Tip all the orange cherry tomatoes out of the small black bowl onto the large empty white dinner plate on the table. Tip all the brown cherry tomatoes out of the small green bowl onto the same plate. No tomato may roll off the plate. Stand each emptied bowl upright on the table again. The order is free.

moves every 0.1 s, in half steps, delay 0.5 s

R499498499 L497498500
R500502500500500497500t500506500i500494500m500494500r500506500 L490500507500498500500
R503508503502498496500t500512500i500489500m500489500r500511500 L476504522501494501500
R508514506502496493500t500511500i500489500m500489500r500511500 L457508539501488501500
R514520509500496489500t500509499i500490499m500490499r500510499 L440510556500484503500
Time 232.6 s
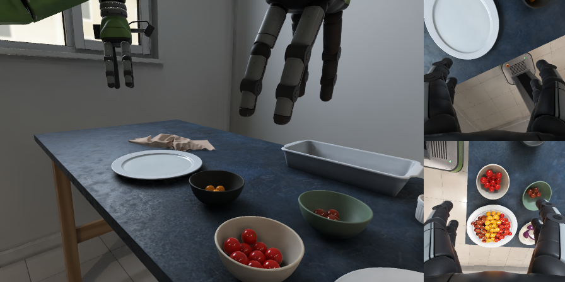C513 R525503327498599512561491579126t518426647i518574647m482574647r482426647e463470284 L446503415508600495525494403126t518574647i518426647m482426647r482574647e390470368

R521528514502496485500t500506500i500489500m500489500r500511500 L427512565501482504500
R528536518502494482500t500505500i500489500m500489500r500511500 L418512567501480504500
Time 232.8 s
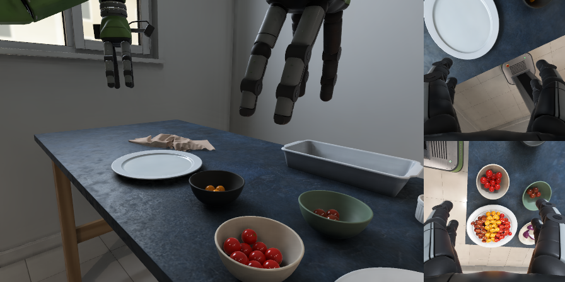C513 R525503327498599512561491579126t518426647i518573647m482573647r482427647e464470284 L446503415508600495525494403126t518574647i518426647m482426647r482574647e390470368

R533540518504492480500t500505500i500488500m500488500r500512500 L414514563501478504500
R535542520504492480500t500507500i500489500m500489500r500511500 L411514560500478506500
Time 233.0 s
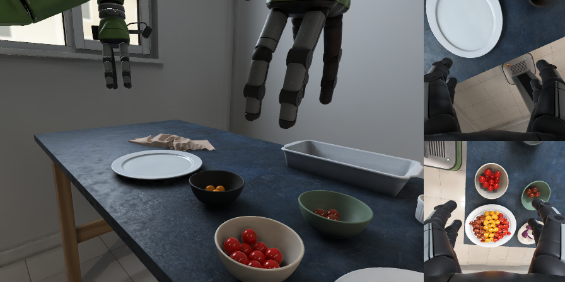C513 R526505327500599513560490579114t518435647i518565647m482565647r482435647e464472284 L443504418507600496528494404126t518574647i518426647m482426647r482574647e389471369

R536544518502492479500t500508500i500489500m500489500r500511500 L407512556500480506500
R537544520502492479500t500508500i500488500m500488500r500512500 L403512551501480504500
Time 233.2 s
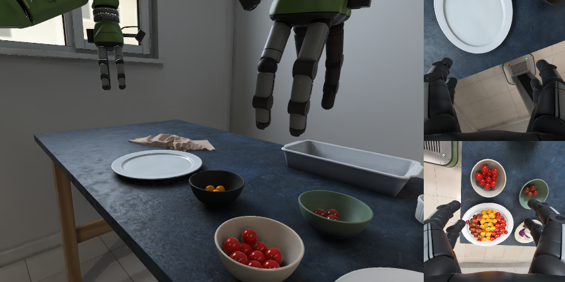C513 R528507329504599513558487580103t518440647i518559647m482559647r482441647e464475285 L437505425506600496534494406126t518574647i518426647m482426647r482574647e387471371

R537544520504492478500t500509500i500488500m500488500r500512500 L405514544501480504500
R537542520504492478500t500509500i500488500m500488500r500512500 L411512539500480506500
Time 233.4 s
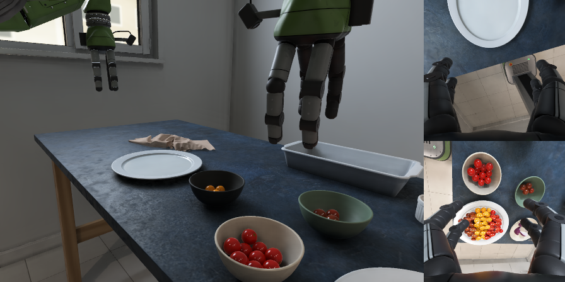C513 R532511331510599514555483582093t518443647i518552647m482552647r482448647e464480286 L428507432505600497541495409126t518574647i518426647m482426647r482574647e384472374

R536546518504492478500t500509500i500488500m500488500r500512500 L425510528500484506500
R536546518504492478500t500511500i500495500m500495500r500505500 L444506519501488504500
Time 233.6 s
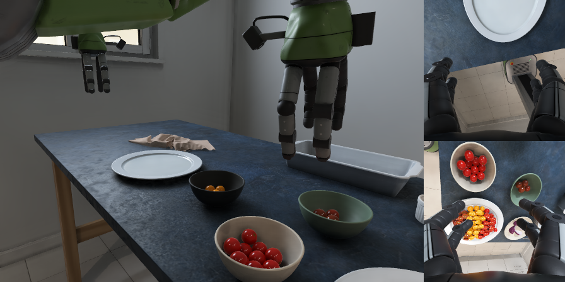C513 R536516333516597515551478583081t518448647i518545647m482545647r482455647e465485287 L418508439504600497549495413126t518574647i518426647m482426647r482574647e381473377

R536548518504492478500t500512500i500495500m500495500r500505500 L467502509
R533546518504492478500t500512500
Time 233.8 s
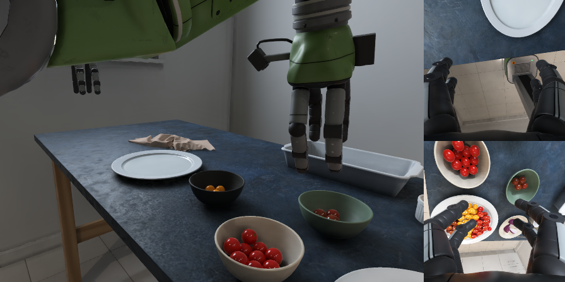C513 R541521335523596516547474584069t518453647i518538647m482538647r482462647e465490288 L408510445503600497555496417126t518574647i518426647m482426647r482574647e377474380

R528546515505492479500t500503499i500491498m500491498r500509498
R523542514504492480500t500510497i500482494m500482494r500518494
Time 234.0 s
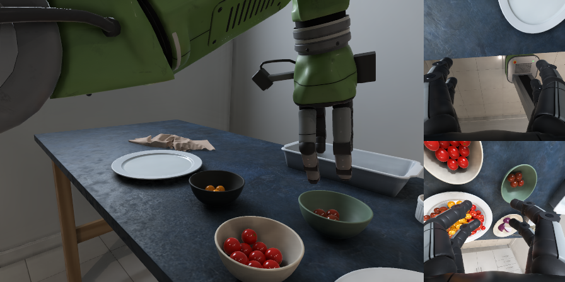C513 R545526338530594518543470585056t518459647i518531647m482531647r482469647e465494288 L399511449501600497561497421126t518574647i518426647m482426647r482574647e373475382

R518536511502492482500t500504499i500496499m500496499r500504499
R512528508504494483500t500501501i500506502m500506502r500494502
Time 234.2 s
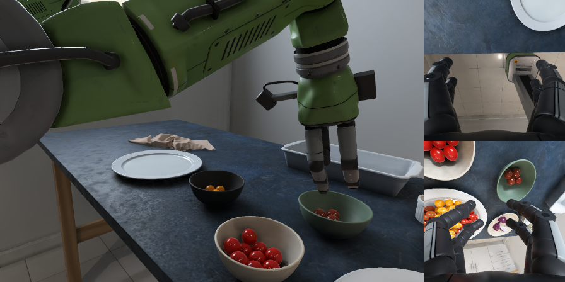C513 R549531340536591520538466586045t518466647i518527647m482527647r482473647e465499288 L394512451500600497564498423126t518574647i518426647m482426647r482574647e371475383

R507522505502496487500
R503514503502496490500 L497498497
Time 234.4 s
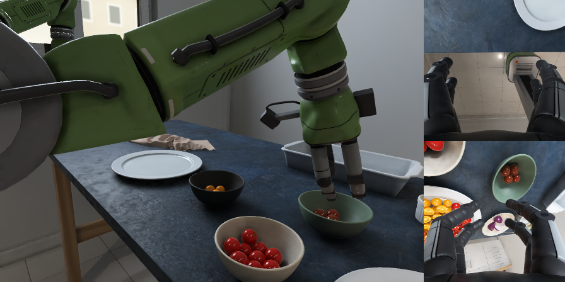C513 R553536342542588522532463587036t518473647i518525647m482525647r482475647e464502288 L393512451500600497564498423126t518574647i518426647m482426647r482574647e370475383

R501508501
hold
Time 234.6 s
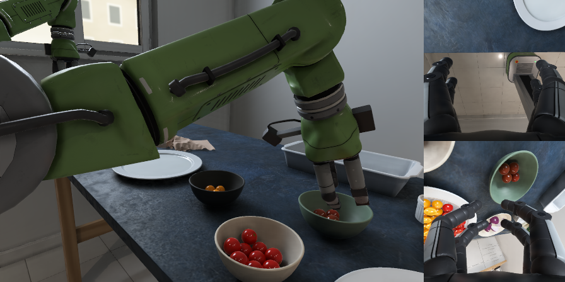C513 R555540344547585524527460588022t518477645i518515644m482515644r482485644e463506288 L393512451500600497564498423126t518574647i518426647m482426647r482574647e370475383

hold
hold
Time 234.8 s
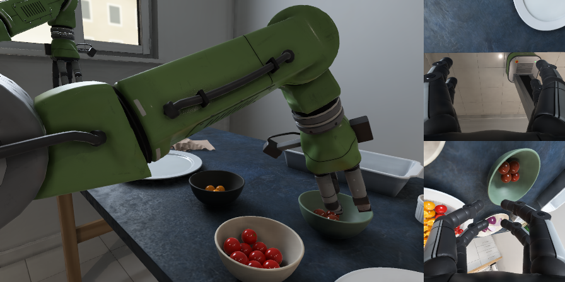C513 R557543345551582525524458588028t518476646i518520646m482520646r482480646e462509287 L393512451500600497564498423126t518574647i518426647m482426647r482574647e371475383

hold
hold
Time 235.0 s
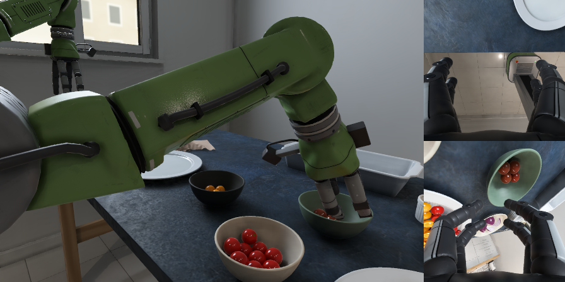C513 R557545346553580526521457588032t518475647i518524647m482524647r482476647e461510287 L393512451500600497564498423126t518574647i518426647m482426647r482574647e370475383

R499498496 L499496496
hold
R499498496 L499498496
hold
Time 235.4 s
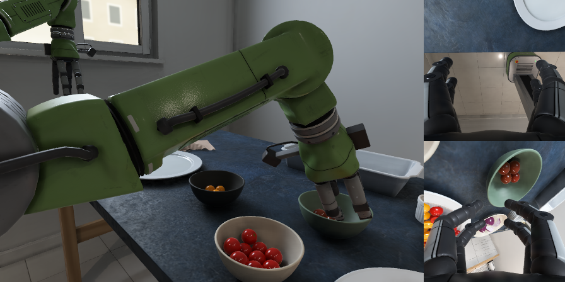C513 R557545346554580527521457588033t518475647i518524647m482524647r482476647e461511287 L393512451500600497564498423126t518574647i518426647m482426647r482574647e370475383

hold
R501512501t500501500i500499500m500499500r500501500
R501526504t500503500i500498500m500498500r500502500
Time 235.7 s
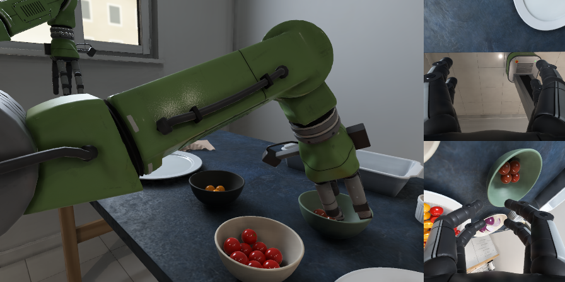C513 R557545345554580527521457588033t518475647i518524647m482524647r482476647e461511287 L393512451500600497564498423126t518574647i518426647m482426647r482574647e370475383

R503536506t500505499i500493498m500493498r500507498
R501538507t500502500i500498500m500498500r500502500
R501536507t500503499i500495499m500495499r500505499
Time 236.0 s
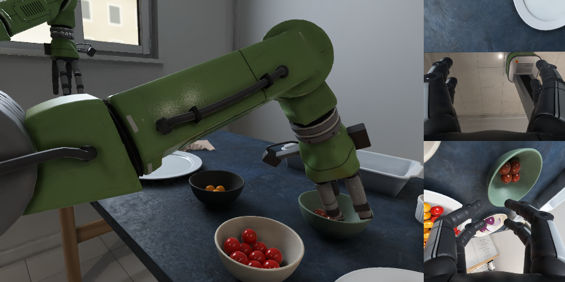C513 R557545345554580527521457588033t518475647i518524647m482524647r482476647e460511287 L393512451500600497564498423126t518574647i518426647m482426647r482574647e370475383

R503530506t500507498i500490497m500490497r500510497
R501526504t500501500i500498500m500498500r500502500
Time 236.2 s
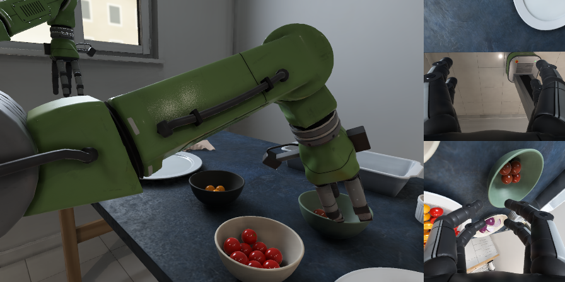C513 R557547346553580527521457588032t518476647i518524647m482524647r482476647e461511287 L393512451500600497564498423126t518574647i518426647m482426647r482574647e370475383

R498524504t500504499i500494498m500494498r500506498
R500522503t500497501i500505502m500505502r500495502
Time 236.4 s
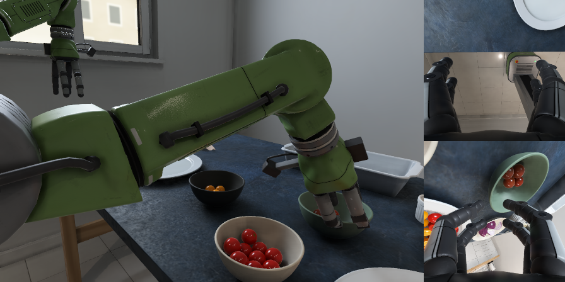C513 R558550347553580527521457588025t518479646i518520646m482520646r482480646e461512287 L393512451500600497564498423126t518574647i518426647m482426647r482574647e370475383

R501516501t500498501
R500508500
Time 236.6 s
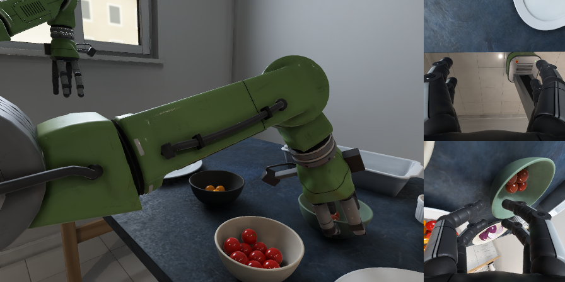C513 R558555348553580526521457588023t518480646i518519646m482519646r482481646e461512288 L393512451500600497564498423126t518574647i518426647m482426647r482574647e370475383

hold
hold
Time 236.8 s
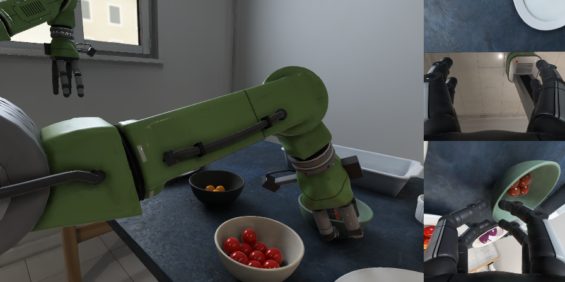C513 R558557348553580526521457588016t518483645i518515645m482515645r482485645e461513288 L393512451500600497564498423126t518574647i518426647m482426647r482574647e370475383

Rt500502500i500498500m500498500r500502500
Rt500505500i500496500m500496500r500504500
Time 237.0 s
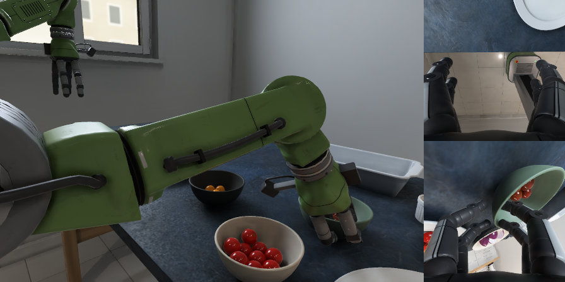C513 R558560349553580527521457588017t518482646i518515645m482515645r482485645e461513288 L393512451500600497564498423126t518574647i518426647m482426647r482574647e370475383

Ri500496500m500496500r500504500
Rt500504500i500496500m500496500r500504500
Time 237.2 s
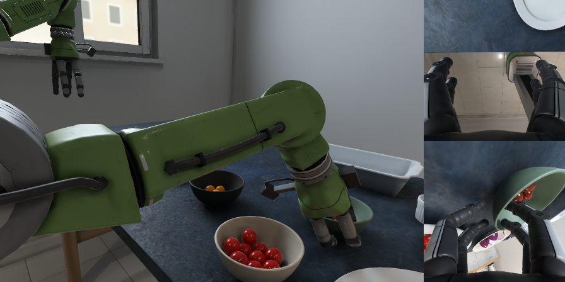C513 R558560349553580527521457588022t518481646i518519646m482519646r482481646e461514288 L393512451500600497564498423126t518574647i518426647m482426647r482574647e370475383

Rt500504500i500496500m500496500r500504500
Rt500504500i500496500m500495500r500504500
Rt500504500i500495500m500500501r500505500
Rt500504500i500495500m500501500r500505500
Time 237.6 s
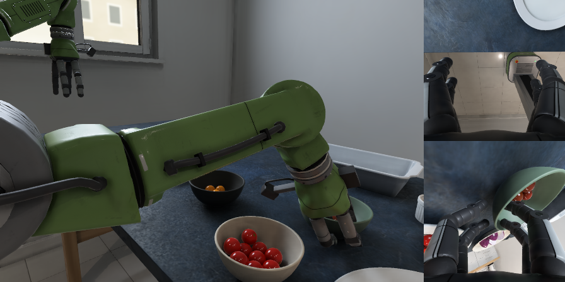C513 R558560349554580527521457588016t518484646i518516646m482516646r482484646e461514288 L393512451500600497564498423126t518574647i518426647m482426647r482574647e370475383

R499500496t500504500i500495500r500505500
Rt500505500i500498500r500505500
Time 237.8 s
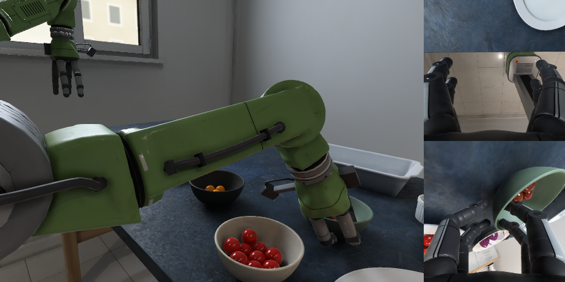C513 R559560349554580527521457588012t518486646i518514646m482514646r482486646e461514288 L393512451500600497564498423126t518574647i518426647m482426647r482574647e370475383

Rt500503498i500494497m500492497r500505497
Rt500511494i500481490m500479491r500516491
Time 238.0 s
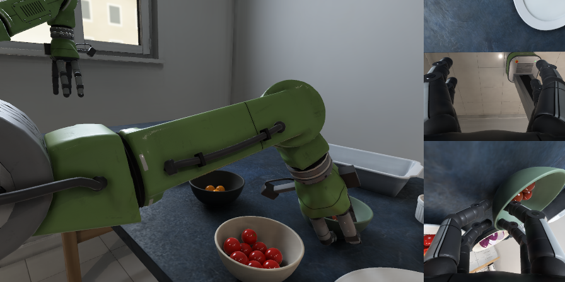C513 R559560349554580527521457588007t518489646i518512646m482513647r482488646e461514288 L393512451500600497564498423126t518574647i518426647m482426647r482574647e370475383

Rt500519488i500469481m500469483r500526483
Rt500522487i500468479m500469482r500528481
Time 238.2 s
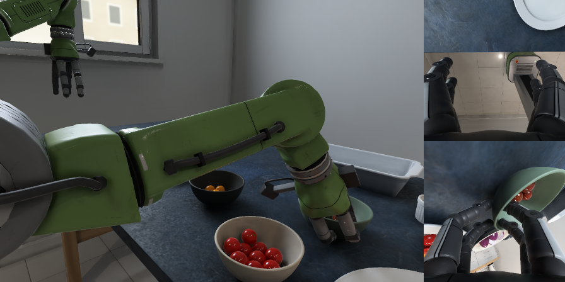C513 R558560349554580527521457588003t518491647i518510647m482514647r482491647e461514288 L393512451500600497564498423126t518574647i518426647m482426647r482574647e370475383

R499496499t500521488r500528482
R499484499m500471483
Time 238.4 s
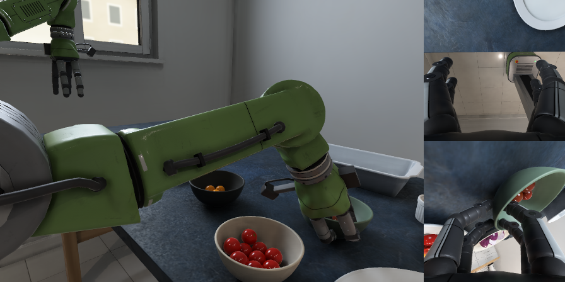C513 R558560349554580527521457588001t518492647i518510647m482515647r482494647e461514288 L393512451500600497564498423126t518574647i518426647m482426647r482574647e370475383

R500468497
R499454496
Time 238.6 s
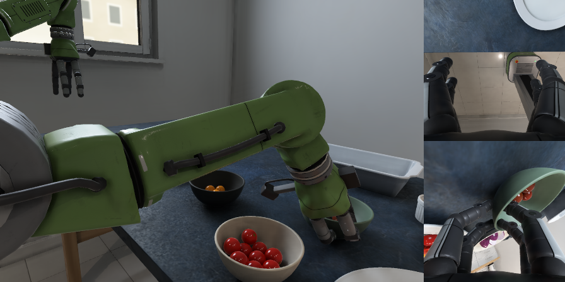C513 R558561349553580527521457588000t518493646i518508646m482511646r482495645e461514288 L393512451500600497564498423126t518574647i518426647m482426647r482574647e370475383

R499446499
R499450499
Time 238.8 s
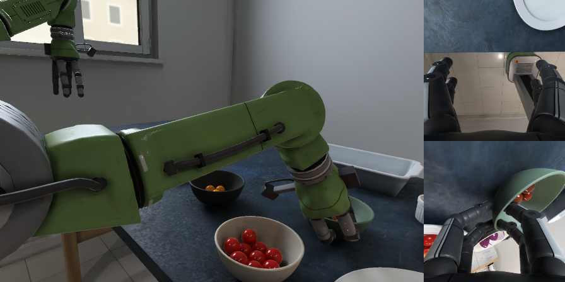C513 R558561349553580527521457588000t519494645i518507646m482510645r482496644e461514288 L393512451500600497564498423126t518574647i518426647m482426647r482574647e370475383

R497462497
R497480497
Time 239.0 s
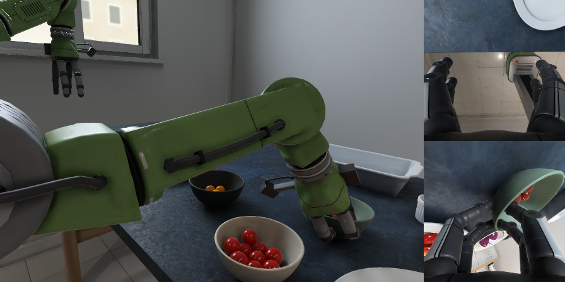C513 R558559349553580526521457588000t519494645i518508646m482510645r482496644e461513288 L393512451500600497564498423126t518574647i518426647m482426647r482574647e370475383

R499492499i500468479r500526483
hold
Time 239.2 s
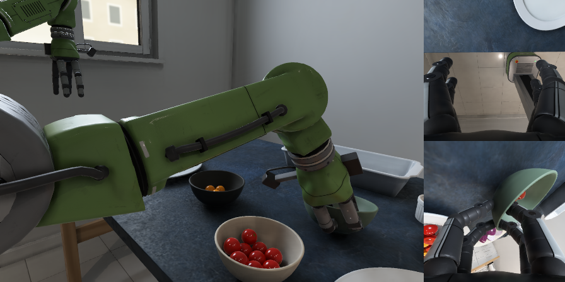C513 R559554349554580526521457588000t519494645i518508646m482510645r482496644e461512288 L393512451500600497564498423126t518574647i518426647m482426647r482574647e370475383

hold
R491486502499496496500
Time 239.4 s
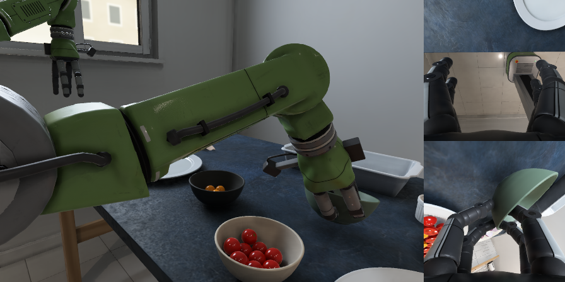C513 R558549349554580526521457588000t519494645i518508646m482510645r482496644e462511289 L393512451500600497564498423126t518574647i518426647m482426647r482574647e370475383

R483474511498490491500
R466462525493482487500
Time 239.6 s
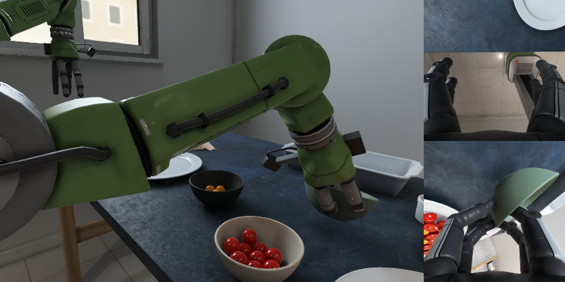C513 R558548349553580526521457588000t520494645i518508646m482510645r482496644e462510289 L393512451500600497564498423126t518574647i518426647m482426647r482574647e370475383

R450456540491476484500
R433454554491474481500 L497498497
